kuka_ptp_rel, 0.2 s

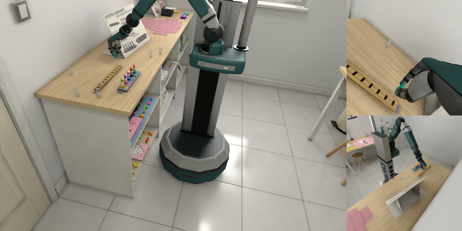R joints 86 31 110 2 5, 119 -569 914, 5 0 -100, 0 -100 0, 2, tips 15 35 124, 16 60 125, 7 44 69. Torso joints 619. Base. Camera 1373 57 1526, -77 -14 -62, -23 97 6

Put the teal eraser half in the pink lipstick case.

PTP_REL {A1 -0.13, A2 0.03, A3 -0.02, A4 -0.01, A5 0.06}
GRIP(0.0)
SET_base({forward 2.1, left 0.0, turn_left 0.00})
